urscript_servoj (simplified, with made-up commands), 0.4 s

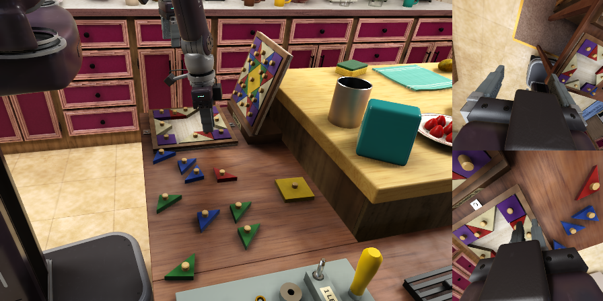R joints -16 35 54 75 -30 11 74, 433 -102 65, 13 -7 -99, -47 -88 0, 18. L joints 14 28 30 91 1 30 -14, 449 284 196, 1 0 -100, 0 -100 0, 94. Torso joints 797. Base. Camera 132 -820 502, 37 74 -55, 91 -42 5
right: servoj([-0.2830, 0.6129, 0.9438, 1.3087, -0.5285, 0.1956, 1.2904])
right: rq_move(206)
left: servoj([0.2398, 0.4912, 0.5211, 1.5901, 0.0106, 0.5280, -0.2497])
left: rq_move(0)
set_torso([0.797])
set_base([0.000, 0.000, 0.0000])

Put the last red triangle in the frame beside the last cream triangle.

right: servoj([0.0184, 0.7054, 0.7551, 1.4989, -0.2558, 0.1500, 1.1433])
right: rq_move(184)
left: servoj([0.2398, 0.4764, 0.5581, 1.5647, 0.0098, 0.5306, -0.2489])
set_torso([0.799])
set_base([0.000, 0.000, 0.0002])
